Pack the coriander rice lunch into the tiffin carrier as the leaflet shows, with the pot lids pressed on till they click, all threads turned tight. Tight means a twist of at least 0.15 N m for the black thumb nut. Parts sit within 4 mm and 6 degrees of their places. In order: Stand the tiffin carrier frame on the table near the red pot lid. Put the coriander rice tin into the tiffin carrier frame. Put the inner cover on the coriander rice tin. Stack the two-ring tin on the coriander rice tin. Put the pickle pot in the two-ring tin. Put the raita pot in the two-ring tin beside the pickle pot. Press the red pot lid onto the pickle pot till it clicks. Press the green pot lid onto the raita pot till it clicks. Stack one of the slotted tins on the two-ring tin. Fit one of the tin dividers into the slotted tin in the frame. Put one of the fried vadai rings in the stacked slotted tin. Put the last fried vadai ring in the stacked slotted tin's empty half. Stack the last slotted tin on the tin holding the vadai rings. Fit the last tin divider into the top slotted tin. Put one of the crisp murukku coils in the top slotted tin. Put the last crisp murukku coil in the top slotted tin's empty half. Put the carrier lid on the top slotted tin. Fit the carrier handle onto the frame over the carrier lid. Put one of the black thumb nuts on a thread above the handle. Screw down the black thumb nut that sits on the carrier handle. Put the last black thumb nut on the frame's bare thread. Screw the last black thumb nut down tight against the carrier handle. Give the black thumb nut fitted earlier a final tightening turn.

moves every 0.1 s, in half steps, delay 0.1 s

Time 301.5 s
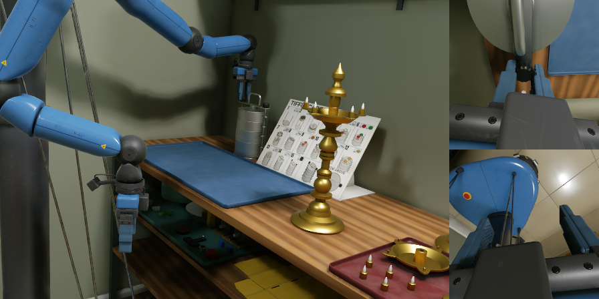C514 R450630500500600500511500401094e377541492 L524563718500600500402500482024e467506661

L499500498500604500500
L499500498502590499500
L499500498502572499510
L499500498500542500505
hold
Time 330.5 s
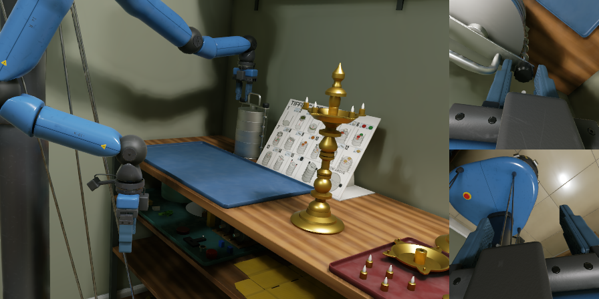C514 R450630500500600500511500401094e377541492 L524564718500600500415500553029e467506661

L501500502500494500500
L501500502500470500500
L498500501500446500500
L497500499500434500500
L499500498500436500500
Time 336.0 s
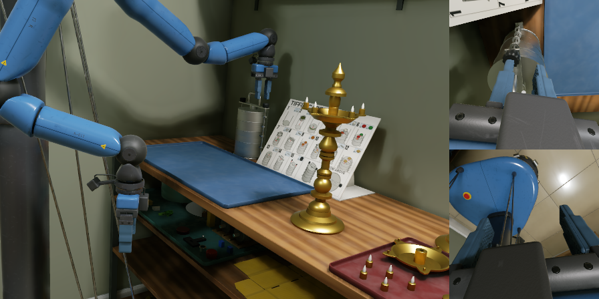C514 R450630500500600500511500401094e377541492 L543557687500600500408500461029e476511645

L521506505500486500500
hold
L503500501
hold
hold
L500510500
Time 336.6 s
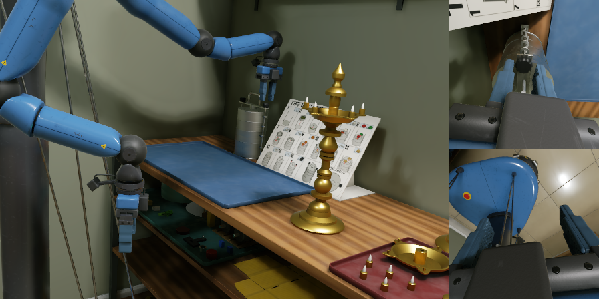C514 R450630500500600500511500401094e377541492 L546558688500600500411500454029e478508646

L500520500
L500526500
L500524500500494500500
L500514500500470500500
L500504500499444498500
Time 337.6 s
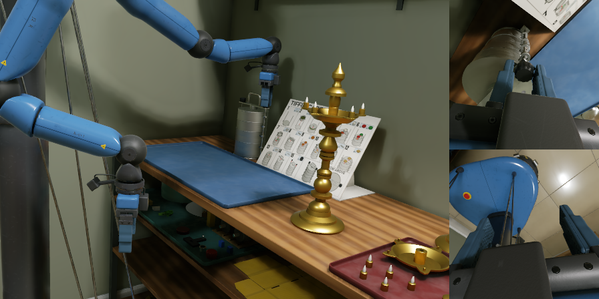C514 R450630500500600500511500401094e377541492 L546564688501600500478500402029e478509646

L500500500500430500500
L500498500500460500500
hold
hold
L500500500500500500493
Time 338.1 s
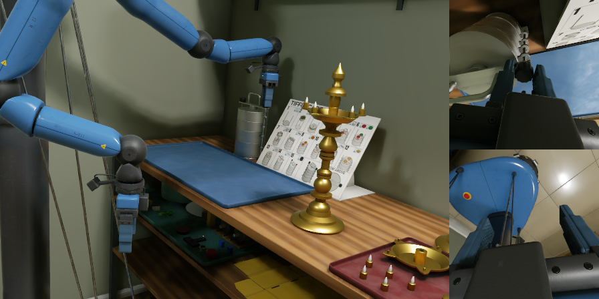C514 R450630500500600500511500401094e377541492 L546564688500600500521500402029e478509646

hold
L499500498500502500493
L500500500500502500494
hold
L500500500500500500493
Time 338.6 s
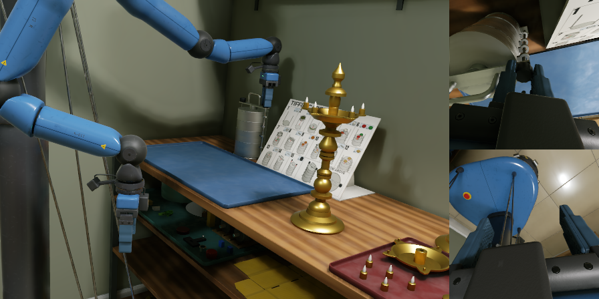C514 R450630500500600500511500401094e377541492 L546564688500600500520500402024e478508646

hold
hold
L500500500500504500500
L498500501500526500500
L498500501500554500500
L500500500500576500500
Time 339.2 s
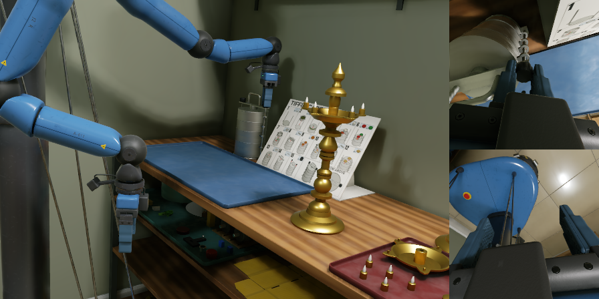C514 R450630500500600500511500401094e377541492 L546564688500600500501500400024e478508646

L500500500500590500500
L500500500500596500500
L498498501500598500500
L498498501500598500500
L500500500500598500500
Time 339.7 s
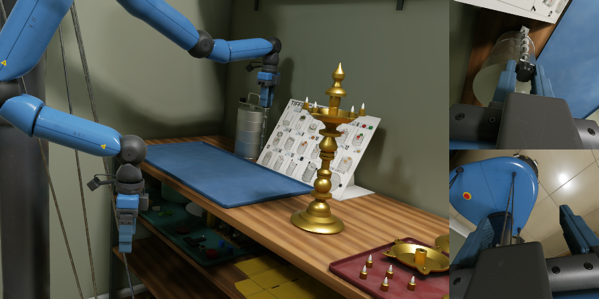C514 R450630500500600500511500401094e377541492 L546564688500600500430500429025e478508646

L500500500500598500500
L500500500502598499500
L500500500500598500500
L500498500500596500500
L500498500500584500500
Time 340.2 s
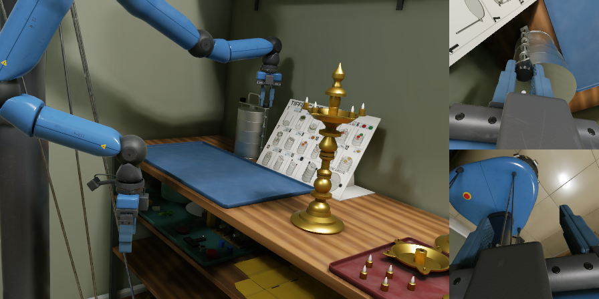C514 R450630500500600500511500401094e377541492 L546564688500600499402500520025e478508646

L499500498500568500500
L499500498500540500500
hold
hold
L500500500500532500500
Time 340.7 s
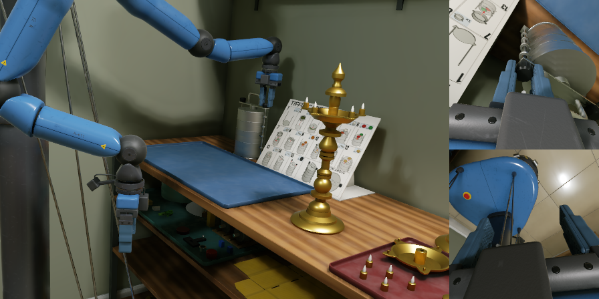C514 R450630500500600500511500401094e377541492 L546564688500600499413500550024e478508646

L500500500500556500500
L500500500500540500500
L500498500500514500500
hold
hold
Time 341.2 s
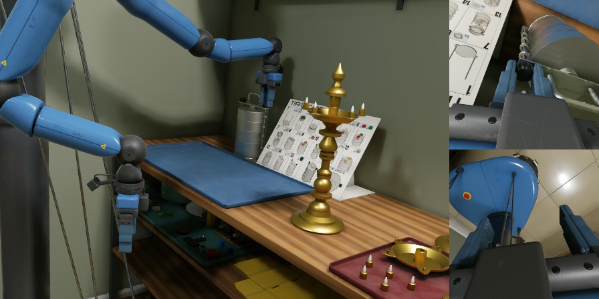C514 R450630500500600500511500401094e377541492 L546564688499600499429500571023e478507646

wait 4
L500496500502502499510
L500496500502502499506
hold
hold
hold
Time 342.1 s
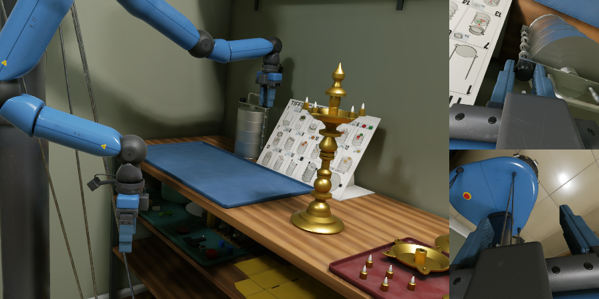C514 R450630500500600500511500401094e377541492 L546563688500600500430500571033e478508646

hold
L498492501
L498476501
L492468496499496498540
L479470483502490496540
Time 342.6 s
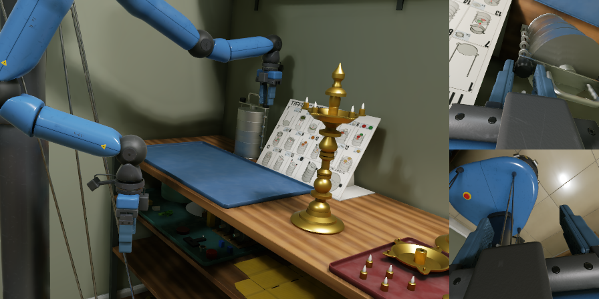C514 R450630500500600500511500401094e377541492 L546560688500600500430500571029e477509646

L462482472503482493540
L447496464503474491540
L434514460503468491540
L431532458503466491540
L432542459502468492532
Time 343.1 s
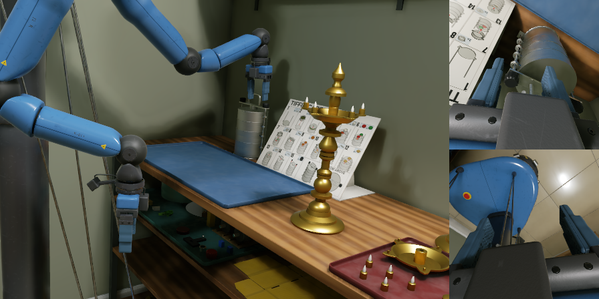C514 R450630500500600500511500401094e377541492 L533559679508600504416504554069e462530636

L436546461498470494500
L447542468499476496500
L461534478501482497500
L472528483499486498500
L473526485499486498500
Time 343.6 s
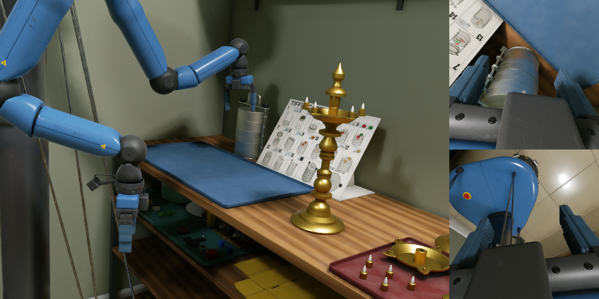C514 R450630500500600500511500401094e377541492 L519569671512599507406509533094e448542627

L477520487499490498500
hold
hold
hold
hold
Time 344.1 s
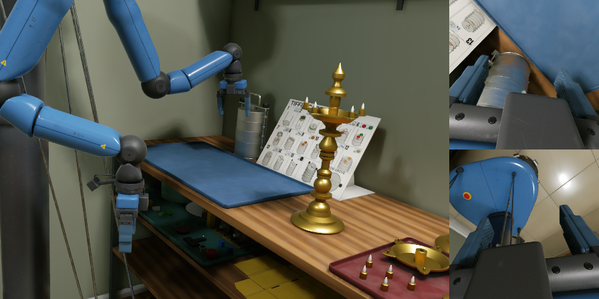C514 R450630500500600500511500401094e377541492 L515573669513599508404510527094e444544625

hold
hold
L500502500
hold
hold
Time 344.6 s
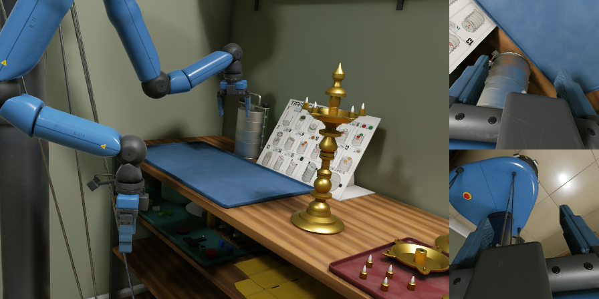C514 R450630500500600500511500401094e377541492 L515573669513599507404510528094e445544625

hold
hold
hold
hold
hold
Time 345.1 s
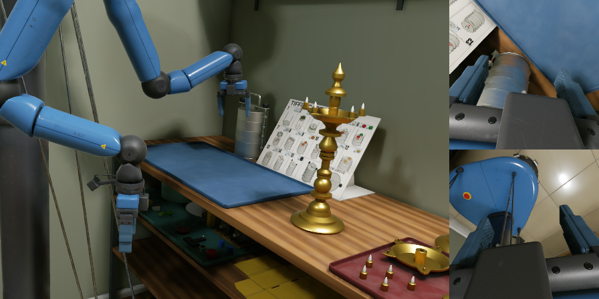C514 R450630500500600500511500401094e377541492 L515573669513599507404510528094e445544625

hold
hold
hold
hold
hold
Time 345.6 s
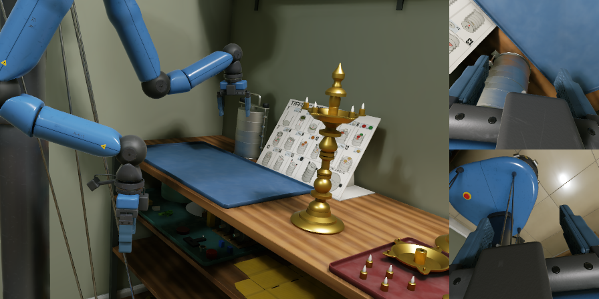C514 R450630500500600500511500401094e377541492 L515573669513599507404510528094e445544625

done
